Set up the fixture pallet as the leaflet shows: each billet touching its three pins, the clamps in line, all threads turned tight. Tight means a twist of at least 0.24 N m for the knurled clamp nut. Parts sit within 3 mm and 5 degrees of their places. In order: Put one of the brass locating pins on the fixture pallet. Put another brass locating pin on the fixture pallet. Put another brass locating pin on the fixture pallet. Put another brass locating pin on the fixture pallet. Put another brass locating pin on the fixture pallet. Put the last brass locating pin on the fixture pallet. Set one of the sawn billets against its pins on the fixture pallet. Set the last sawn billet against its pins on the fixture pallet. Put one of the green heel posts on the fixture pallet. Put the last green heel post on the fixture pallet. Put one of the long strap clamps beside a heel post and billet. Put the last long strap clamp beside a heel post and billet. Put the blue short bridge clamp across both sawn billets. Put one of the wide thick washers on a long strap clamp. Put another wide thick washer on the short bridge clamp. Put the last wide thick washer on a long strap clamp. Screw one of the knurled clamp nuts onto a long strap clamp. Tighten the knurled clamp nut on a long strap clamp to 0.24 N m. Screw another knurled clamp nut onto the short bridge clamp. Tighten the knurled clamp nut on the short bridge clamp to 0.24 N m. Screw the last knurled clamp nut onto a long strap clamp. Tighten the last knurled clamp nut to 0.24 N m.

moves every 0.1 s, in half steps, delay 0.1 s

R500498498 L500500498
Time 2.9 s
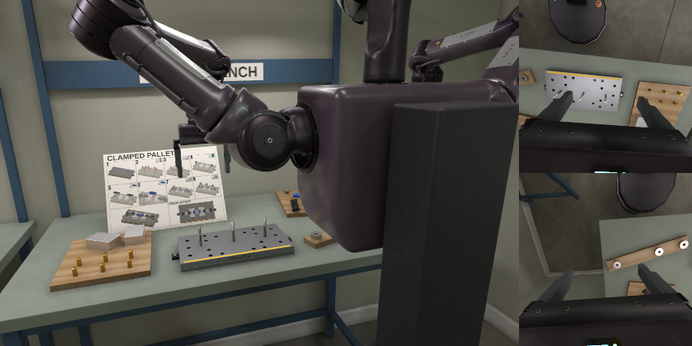C516 R631561520500600500404500471110e658477450 L466563463500600500404500471110e445481391

R500494498 L500494498
R500484498e499484504 L500484498e501484504
R502468498e499468504 L501468496e499468504
R501456496e498458502 L501456496e501456504
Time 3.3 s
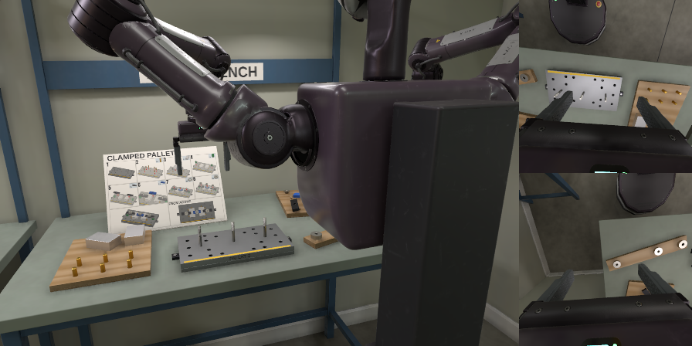C516 R631557520500600500404500471110e658473450 L466560463500600500404500471110e445478391

R501448496e494454501 L499448496e504454501
R499448496e494454501 L500450498e505454503
R500456498e497458505 L500456498e501456504
R500458498e497458505 L500458498e501458504
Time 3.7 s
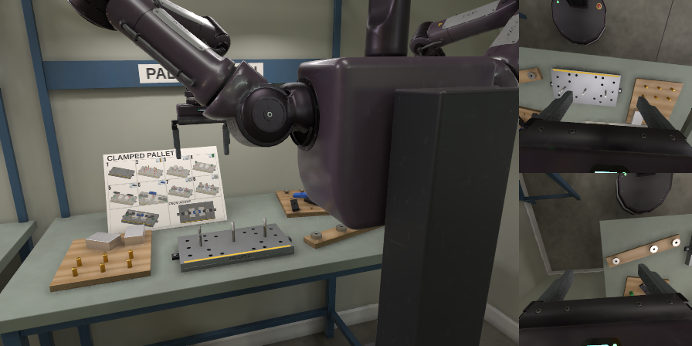C516 R631546520500600500404500471110e658463449 L466549463500600500404500471110e446468390

R500460498e497460505 L500460498e501460504
R500462498e499462504 L502464498e501460504
R501460496e499462504 L501462496e501460504
R501460496e499460504 L499460496e501460504
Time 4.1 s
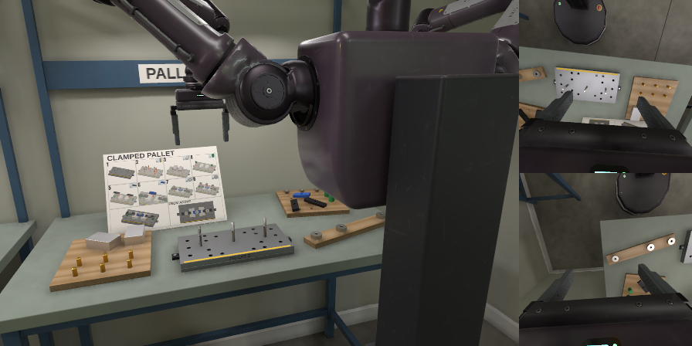C516 R631538520500600500404500471110e658455449 L466540463500600500404500471110e446459390

R499464496e499460504 L499462496e499460504
R500472498e500464508 L500472498e495464507
Re500480508 Le497480507
hold
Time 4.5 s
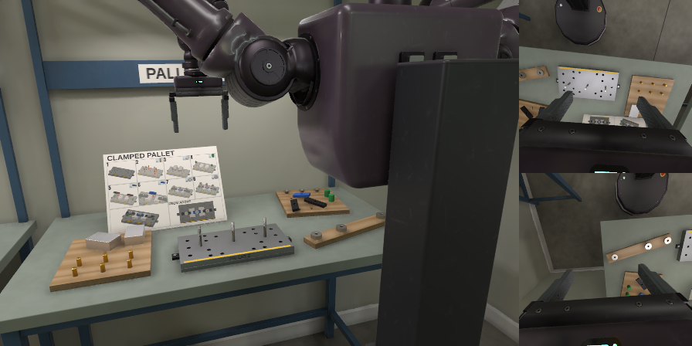C516 R631532520500600500404500471110e658448450 L466535463500600500404500471110e445452391

hold
hold
L501496496
R501498494
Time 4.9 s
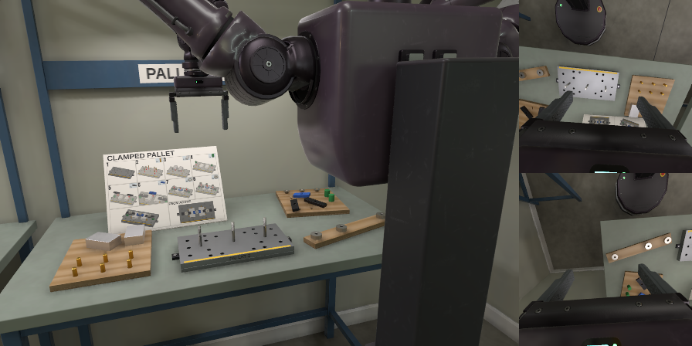C516 R631532520500600500404500471110e658448450 L466535463500600500404500471110e445453391

R504512483
R509532467
R517554449
R521568436
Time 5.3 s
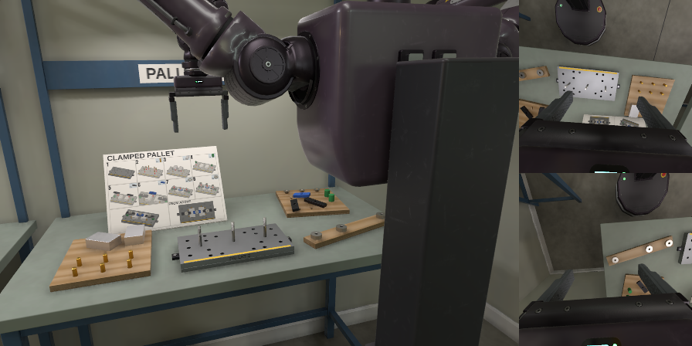C516 R633539514500600500404500471110e664452446 L466535463500600500404500471110e445453391

R523576429
R523576427e537536463
R519576428e527524463
R519576428e519516465
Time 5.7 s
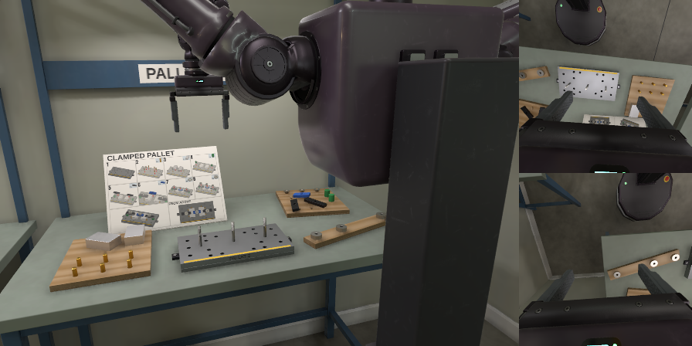C516 R638556499500600500404500471110e673461438 L466534463500600500404500471110e445453391

R519576428e511510467
R521576428e504502470
R521576428
R521576428
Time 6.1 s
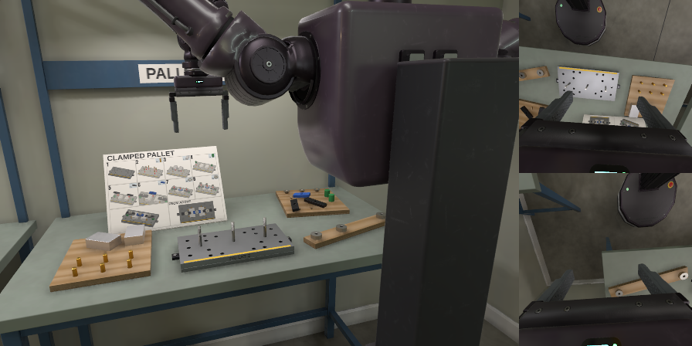C516 R642574483500600500404500471110e674462431 L466535463500600500404500471110e445453391

R523576429
R523576429
R519578430
R518578434
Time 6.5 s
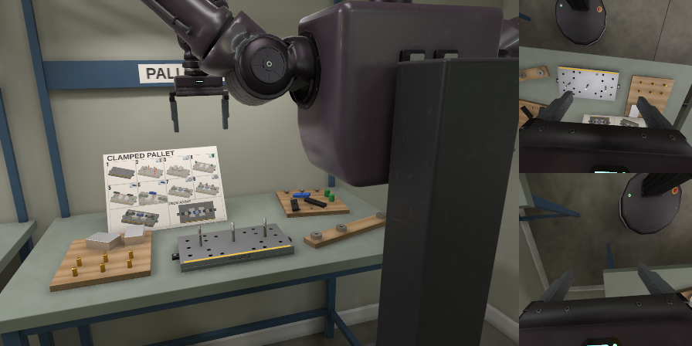C516 R647592468500600500404500471110e675463431 L466535463500600500404500471110e445453391

R514568454502500500500
R509554475
R502530489
hold
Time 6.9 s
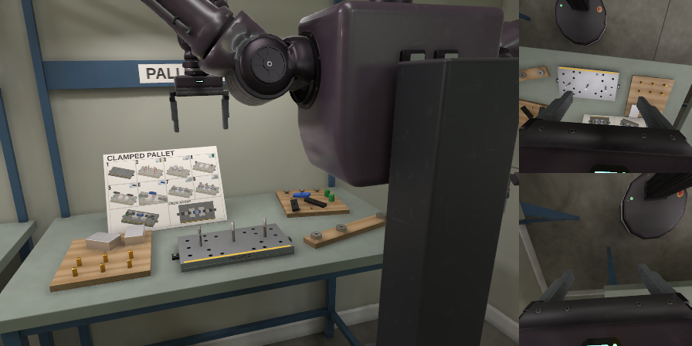C516 R649604462500600500404500471110e678469436 L466535463500600500404500471110e446453391

hold
hold
hold
R500500498
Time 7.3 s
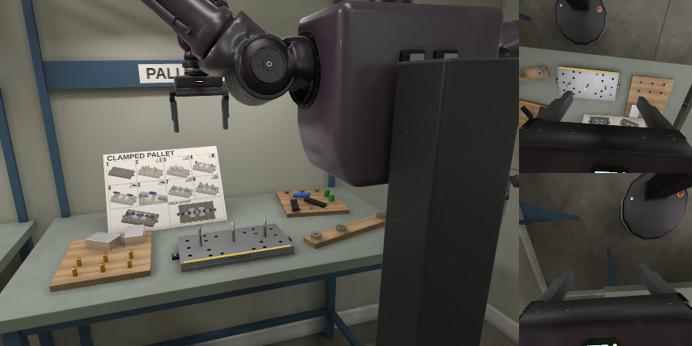C516 R649604462500600501404500471110e678469436 L466535463500600500404500471110e446453391

hold
R498500500
R495502505
R490502510498498502500e511522495
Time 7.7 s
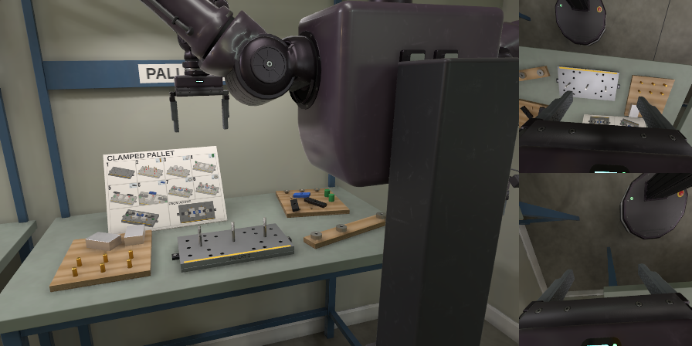C516 R648604463500600500404500471110e678470436 L466535463500600500404500471110e446453391

R487504517499496504500e514530491
R482504522501496504500e515538495
R479504527499496504500e516544498
R475502534499494504500e515552503
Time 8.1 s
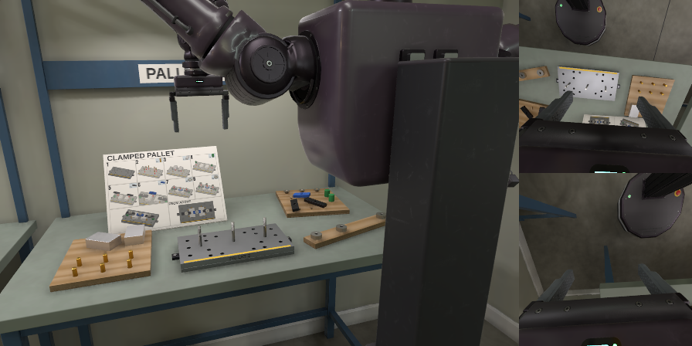C516 R645605468497600500405497468110e681478435 L466534463500600500404500471110e445452391

R472500541499492504500e514556507
R469494546499490504500e510558516
R470490550500490502500e507558521
R469486552500488500500e504556528
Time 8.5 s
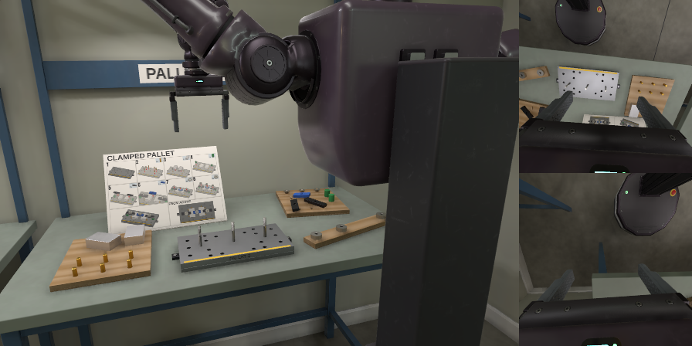C516 R638604478494600499408494462110e684490437 L466535463500600500404500471110e445452391

R471480554500486500500e500550535
R473474553500488498500e498542537
R476468550501488496500e495534540
R479466546503488495500e491526541
